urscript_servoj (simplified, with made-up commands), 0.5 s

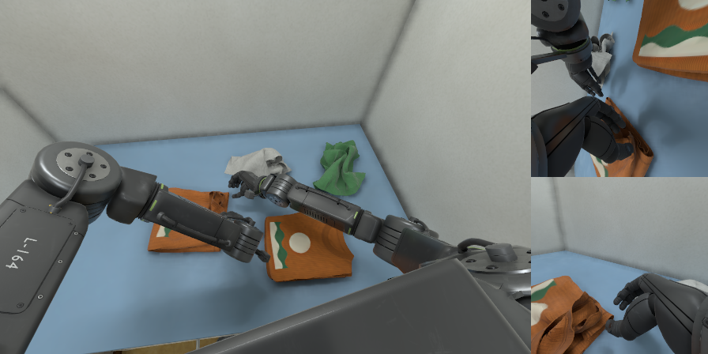R joints 23 28 -50 84 27 -23 56, 540 -43 859, 11 63 -77, 99 0 14, 24, tips 13 21 104, 18 58 105, 3 58 105, -10 58 102, -23 60 91. L joints 81 -2 -135 101 38 -78 93, 400 7 859, 9 49 -87, -90 41 14, 25, tips 13 -21 105, 18 -58 105, 3 -58 105, -11 -58 102, -23 -59 92. Torso joints 839. Base. Head -17 54. Camera 124 -23 1499, 55 -17 -81, -29 -96 0
right: servoj([0.3954, 0.4807, -0.8788, 1.4740, 0.4791, -0.3999, 0.9831])
right: rq_move(178)
right: set_thumb([0.013, 0.021, 0.104])
right: set_index([0.018, 0.058, 0.105])
right: set_middle([0.003, 0.058, 0.105])
right: set_ring([-0.010, 0.058, 0.102])
right: set_little([-0.023, 0.060, 0.091])
left: servoj([1.4103, -0.0383, -2.3496, 1.7662, 0.6547, -1.3659, 1.6251])
left: rq_move(177)
left: set_thumb([0.013, -0.021, 0.105])
left: set_index([0.018, -0.058, 0.105])
left: set_middle([0.003, -0.058, 0.105])
left: set_ring([-0.011, -0.058, 0.102])
left: set_little([-0.023, -0.059, 0.092])
set_torso([0.839])
set_base([0.000, 0.000, 0.0000])
set_head([-0.2988, 0.9485])

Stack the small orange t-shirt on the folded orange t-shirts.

right: servoj([0.4451, 0.4903, -0.8551, 1.6875, 0.3391, -0.8382, 0.9678])
right: rq_move(177)
right: set_thumb([0.013, 0.020, 0.104])
right: set_ring([-0.010, 0.058, 0.103])
right: set_little([-0.024, 0.059, 0.092])
left: servoj([1.4349, 0.2366, -2.2139, 1.9724, 0.4863, -1.2023, 1.6123])
left: rq_move(176)
left: set_ring([-0.010, -0.057, 0.103])
set_head([-0.2975, 0.9487])
